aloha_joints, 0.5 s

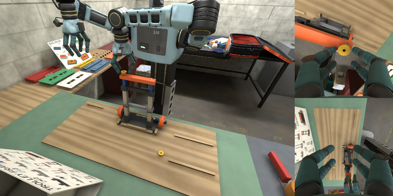R joints 120 43 -96 94 113 -103 -141, 463 -189 439, -2 0 -100, -97 -22 1, 40, tips 18 -28 131, 19 28 131, -19 28 131, -19 -28 131. L joints 117 20 -99 102 -60 84 20, 376 -3 365, -7 -4 -100, 51 -86 0, 36, tips 19 26 131, 19 -26 132, -19 -25 131, -19 25 131. Torso joints 809. Base. Camera 876 408 652, -71 -39 -58, -50 86 3
[2.051, 0.340, -1.724, 1.785, -1.050, 1.468, 0.347, 0.32, 0.019, 0.026, 0.131, 0.019, -0.026, 0.132, -0.019, -0.025, 0.131, -0.019, 0.025, 0.131, 2.087, 0.757, -1.671, 1.639, 1.977, -1.804, -2.457, 0.36, 0.018, -0.028, 0.131, 0.019, 0.028, 0.131, -0.019, 0.028, 0.131, -0.019, -0.028, 0.131, 0.809, 0.000, 0.000, 0.000]

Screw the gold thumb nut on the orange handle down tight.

[2.226, 0.308, -1.901, 1.794, -0.979, 1.270, 1.578, 0.32, 0.019, 0.026, 0.131, 0.019, -0.027, 0.131, -0.019, -0.025, 0.131, -0.019, 0.025, 0.131, 2.086, 0.758, -1.672, 1.642, 1.976, -1.802, -2.456, 0.36, 0.018, -0.028, 0.132, 0.019, 0.028, 0.131, -0.019, 0.029, 0.131, -0.019, -0.028, 0.131, 0.810, 0.000, 0.000, 0.000]
